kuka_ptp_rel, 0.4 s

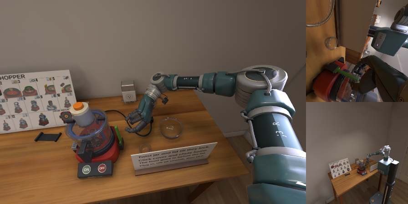R joints 100 32 -114 85 -13 79 0, 454 39 159, -7 88 -48, -99 -11 -6, 36, tips 14 21 124, 24 72 125, 6 72 126, -10 40 66, -22 39 59. Torso joints 688. Base. Camera 136 -17 556, 74 -11 -67, -15 -99 0

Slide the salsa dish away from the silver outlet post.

PTP_REL {A1 4.12, A2 -14.12, A3 -5.15, A4 -17.97, A5 -14.43, A6 18.90, A7 -12.18}
GRIP(36.4)
